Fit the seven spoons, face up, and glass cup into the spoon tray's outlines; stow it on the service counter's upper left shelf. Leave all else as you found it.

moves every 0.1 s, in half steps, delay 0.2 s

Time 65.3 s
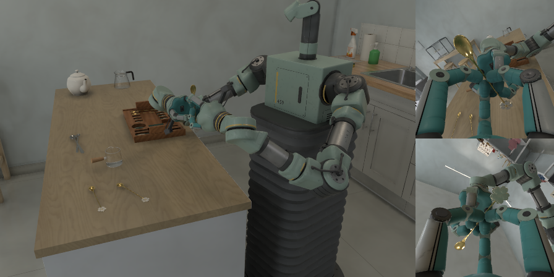C524 R488596508556500417583499556001t500491632i507505633m493504633e478631614 L485588509444498583583496556006t500511633i509494633m491495633e579624459

Lt500497498i498501498m503502498
Lt500493497i497502496m506504497
hold
Lm505503497
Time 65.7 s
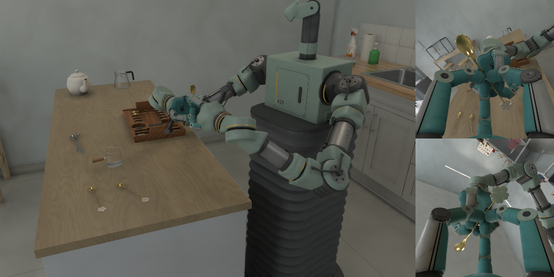C524 R488597508556500417583499556001t500491632i507505633m494504633e478631614 L485588509444498583583496556003t500512633i506496633m492495633e579624459

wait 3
L503498504
hold
L503496506
hold
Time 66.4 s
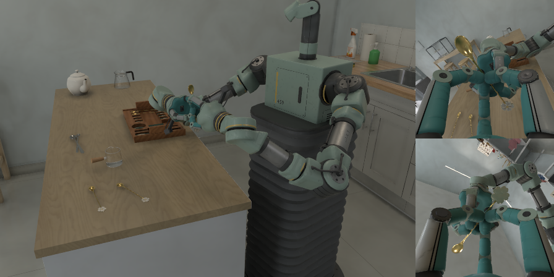C524 R488596508556500417583499556000t500491632i507505633m494504632e478631614 L485588509444498583583496556000t500508632i507495633m494496632e579624459

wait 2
Rm504497497
Rt500500499i499498497m501499498
Rt500496500i503501499m496501500
Rt500493501i507503500m493503501
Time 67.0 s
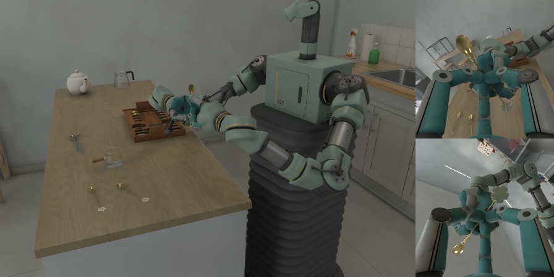C524 R488596508556500417583499556000t500491632i507505633m494504632e478631614 L485588509444498583583496556000t500508632i507495633m494495632e579625459

Rt500493501i507503501m492504501
L502498502
Rt500497501
Rm499500500 Li496503497
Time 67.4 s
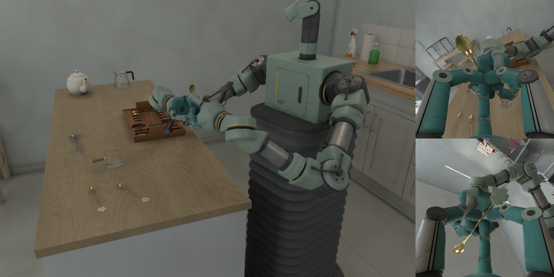C524 R488597508556500417583499556012t500486632i512507632m488507632e478631614 L485588509444498583583496556000t500508632i507495633m494495632e579624459

hold
R502496502
R501496504
R494496513
R486496525t500498501
R476498543t500499501 L504498499
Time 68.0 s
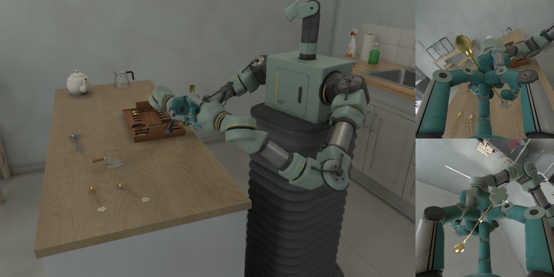C524 R488597508556500417583499556017t500484632i514508633m485508632e478631614 L485588509444498583583496556000t500508632i507495633m494495632e579624459

R464500560503500504500t500501500 L507496495
R455508584514500510500 L515496483
R448516603528500519500 L523496473
R446526622542498531500 L525498469
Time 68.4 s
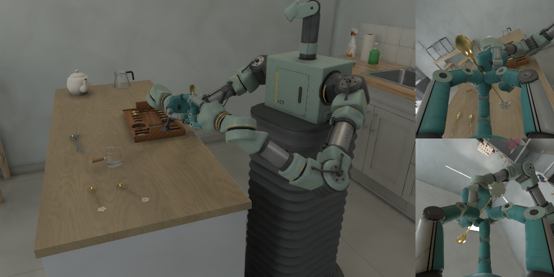C524 R485597514556501417583499556017t500483633i514508633m485508632e477630618 L486588509444498583583496556000t500508632i507495633m494495632e579625459

R444534635554498539500 L523498473
R443540641561498544500 L517498483
R443542643563500543500
R443542643563500545500
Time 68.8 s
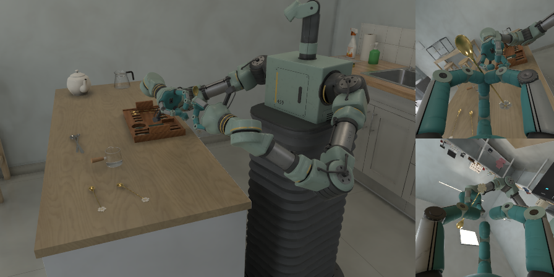C524 R476601532555524420582500557017t500484633i514508633m485508632e473619635 L489588505444498583583496556000t500508632i507495633m494495632e583624457

R443544641565500545500
R445544641565500545500
R445544641565500545500
R447544640565500545500
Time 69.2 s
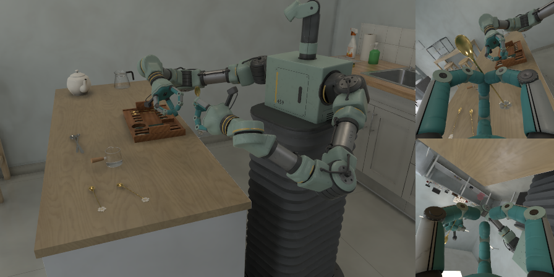C524 R466610556544563436583500556017t500484633i514508633m485508632e472601650 L490588503444498583583496556000t500508632i507495633m494495632e584624457

R447544640565500545500
R446546638565500545500
R448544634563500543500
R454538614554498537500
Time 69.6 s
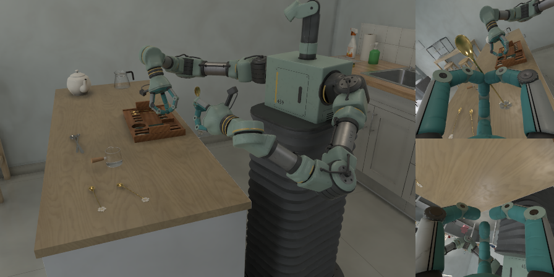C524 R456619579525590464583500556017t500484633i514508633m485508632e474589659 L489588503444498583583496556000t500508632i507495633m494495632e584624457

R466530590542498531500
R480518557528498519500
hold
hold
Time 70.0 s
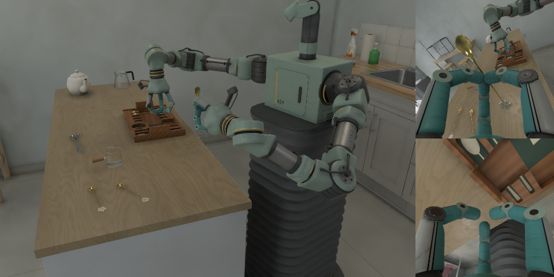C524 R448626600505600494583500556017t500484633i514508633m485508632e477584665 L489588503444498583583496556000t500508632i507495633m494495632e583624457

hold
hold
hold
hold
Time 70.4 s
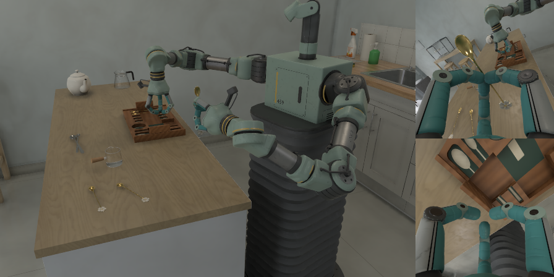C524 R446627604500600501582499557017t500484633i514508633m485508632e477583665 L489588503444498583583496556000t500508632i507495633m494495632e583624457

L504498499
R502496498 L506498497
hold
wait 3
B500500499
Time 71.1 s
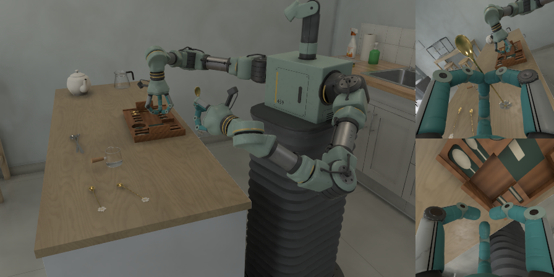C524 R446627604500600501582499557017t500484633i514508633m485508632e477583665 L490588503444498583583496556000t500508632i507495633m494495632e584624457

B501499493
B502497481
B502495467
B503494454
B504492442
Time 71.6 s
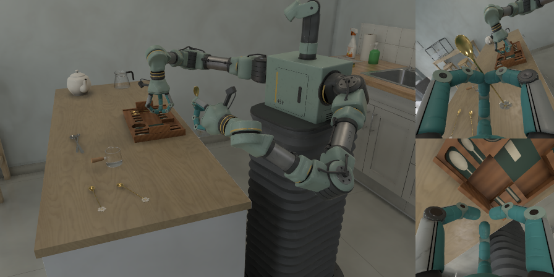C524 R446627607500600501584499555017t500484633i514508633m485508632e478583668 L488588505446498584584496554000t500508632i507495633m494495632e580624457

R503498504 B505491433
B505489426
B506489423
B506489421
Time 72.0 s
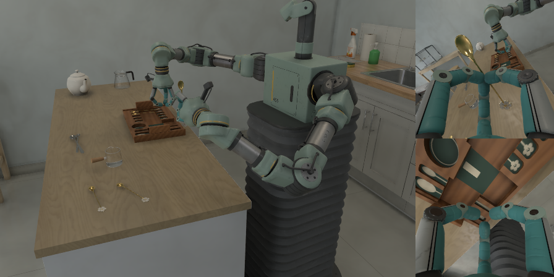C524 R449627632500600501591499541017t500484633i514508633m485508632e490583687 L474588525460498592592496540000t500508632i507495633m494495632e558624463

B506489422
B505489426
B505490433
B504492442
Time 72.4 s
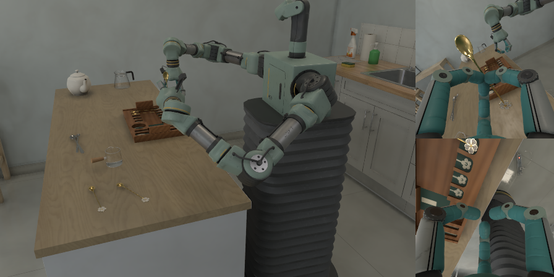C524 R459627666501600500598499520017t500484633i514508633m485508632e511583711 L459588557481498598598496519000t500508632i507495633m494495632e528624477

B503494453
B502495466
B502497480
B501499491
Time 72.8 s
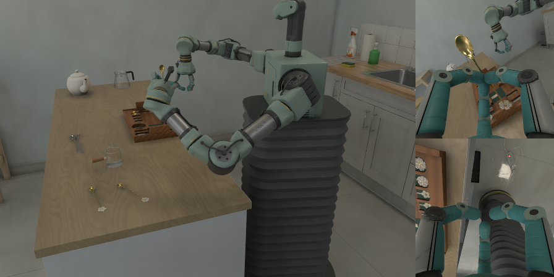C524 R472628691501600500600499503017t500484633i514508633m485508632e531583725 L454588583499498600600496501000t500508632i507495633m494495632e507624493

B501500490
B503499478
B505497463
B507496451
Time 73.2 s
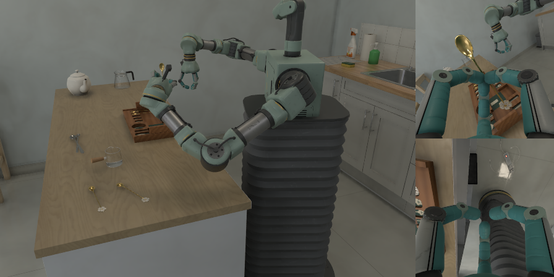C524 R476627696501600500600499498017t500484633i514508633m485508632e537583728 L453588589503498600600496497000t500508632i507495633m494495632e503624497

B509496440
B510495431
B510494425
B510494422
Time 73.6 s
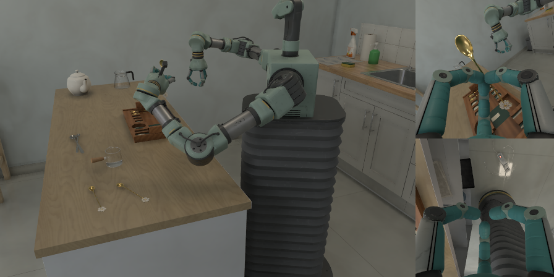C524 R488627711501600500599499485017t500484633i514508633m485508632e552583735 L451588608516498599599496484000t500508632i507495633m494495632e488624510

B511495421
B511495423
B510495427
B509495434
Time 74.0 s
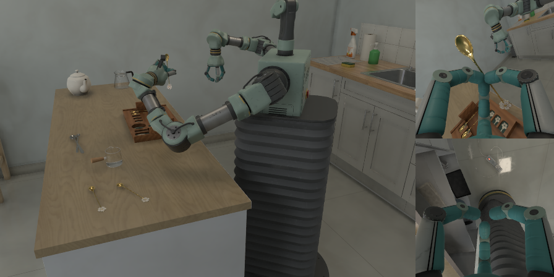C524 R512627733501600500593499464017t500484633i514508633m485508632e581583742 L454588640537498593593496463000t500508632i507495633m494495632e468624536

B508496443
B506496454
B504497466
B503499480
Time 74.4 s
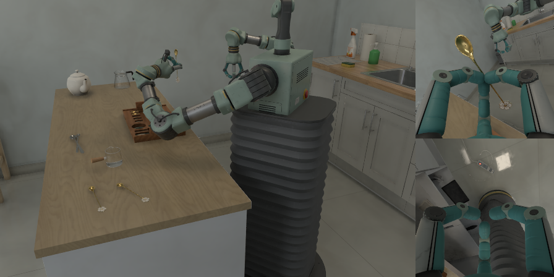C524 R537627747501600500584499446017t500484633i514508633m485508632e606583742 L462588667554498584584496445000t500508632i507495633m494495632e456624562

hold
B501500497
B501500495
B501500490
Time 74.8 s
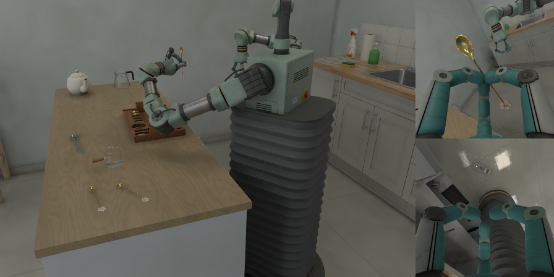C524 R547627750500600500581499441017t500484633i514508633m485508632e615583741 L466588676560498580580496440000t500508632i507495633m494495632e453624572

B502500487
B502500485
B503501484
B503501483
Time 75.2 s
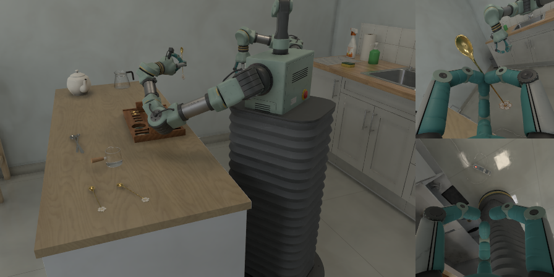C524 R549627751501600500579499439017t500484633i514508633m485508632e618583741 L467588679562498579578496438000t500508632i507495633m494495632e452624575

B503501484
B502500486
B501500488
B501500491
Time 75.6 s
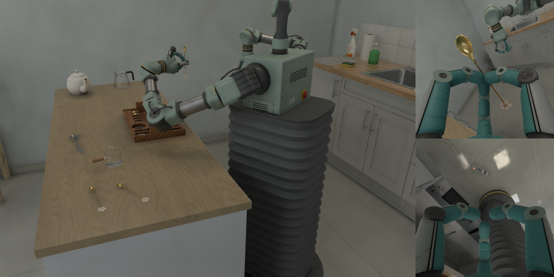C524 R555627753501600500576499435017t500484633i514508633m485508632e623583739 L470588684566498576575496434000t500508632i507495633m494495632e450624582

hold
hold
B500500499
hold
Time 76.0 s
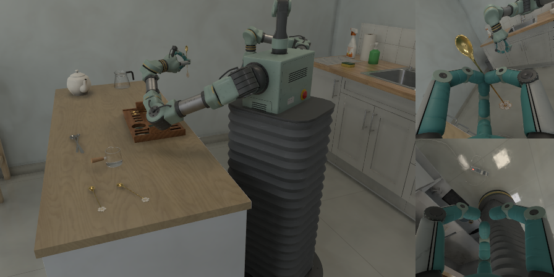C524 R559627754501600500575499433017t500484633i514508633m485508632e626583738 L472588687567498574574496433000t500508632i507495633m494495632e449624585

B501500498
B501500498
B500500497
B500500496
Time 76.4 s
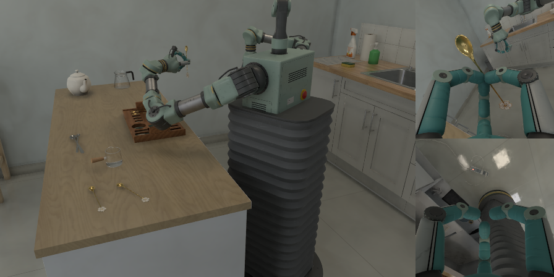C524 R559627753501600500574499433017t500484633i514508633m485508632e626583738 L472588688568498574574496432000t500508632i507495633m494495632e449624585

B501500496
B501500495
B501500495
B501501494
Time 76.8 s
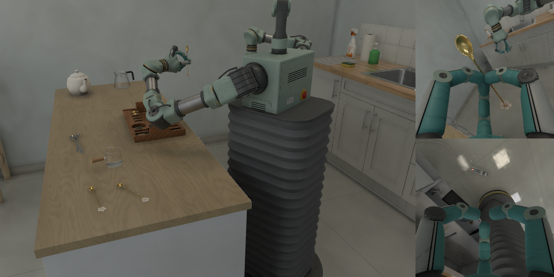C524 R561627754501600500574499432017t500484633i514508633m485508632e628583737 L473588689568498573573496432000t500508632i507495633m494495632e448624587

B501501494
B501500493
B501500493
B501500492
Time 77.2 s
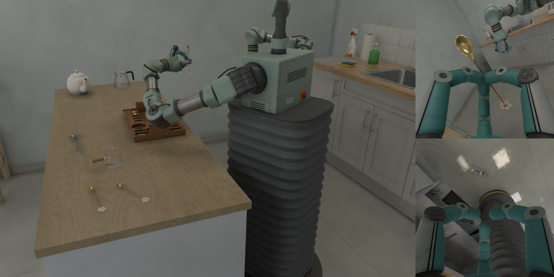C524 R563627754501600500573499431017t500484633i514508633m485508632e629583737 L474588691570498572572496430000t500508632i507495633m494495632e448624589

B501500492
B501500491
B502500491
B502501491
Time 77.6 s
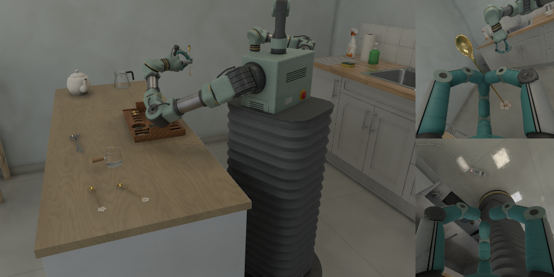C524 R566627755501600500571499430017t500484633i514508633m485508632e632583736 L475588693571498570570496429000t500508632i507495633m494495632e447624592

B502501491
B501500491
B501500491
B501500491
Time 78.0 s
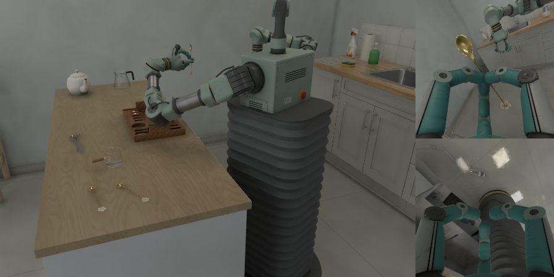C524 R569627755501600500569499428017t500484633i514508633m485508632e635583734 L477588696573498568568496427000t500508632i507495633m494495632e446624596

B502500490
B502500490
B501501491
B501501491
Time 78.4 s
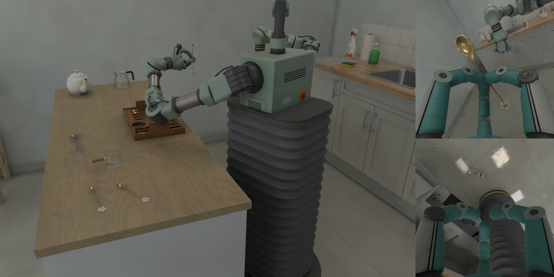C524 R573627756501600500567499426017t500484633i514508633m485508632e638583733 L479588699575498566566496425000t500508632i507495633m494495632e446624600

B501500491
B502500491
B502500491
B502500491
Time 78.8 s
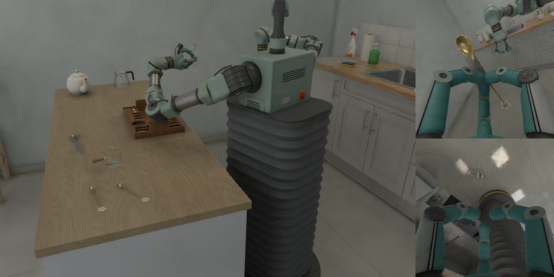C524 R576627756501600500565499424017t500484633i514508633m485508632e641583732 L481588702577498564564496423000t500508632i507495633m494495632e445624603

B501500492
B501500493
B501500493
B501500493
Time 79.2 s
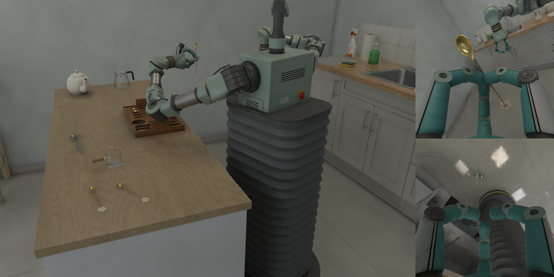C524 R580627756501600500563499423017t500484633i514508633m485508632e643583730 L483588705578498562562496422000t500508632i507495633m494495632e445624607

B501501493
B501501494
B501500494
B501500495
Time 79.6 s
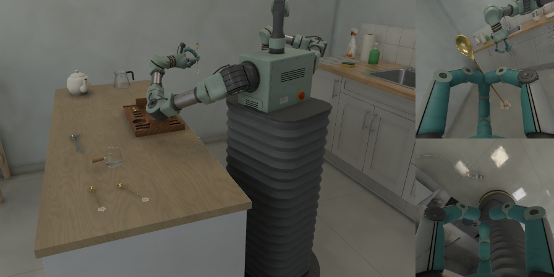C524 R583627756501600500562499421017t500484633i514508633m485508632e646583729 L485588706579498561561496421000t500508632i507495633m494495632e445624610

B501500495
B500500496
B500500497
B500500498
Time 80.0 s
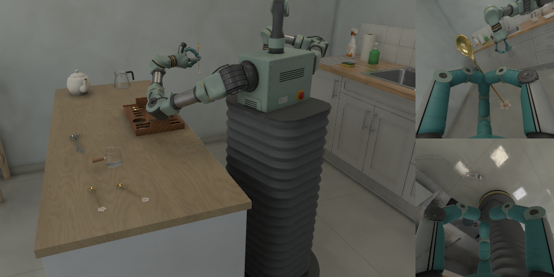C524 R584627756501600500561499420017t500484633i514508633m485508632e647583728 L486588708580498560560496420000t500508632i507495633m494495632e444624612

B501500498
hold
hold
B501500495
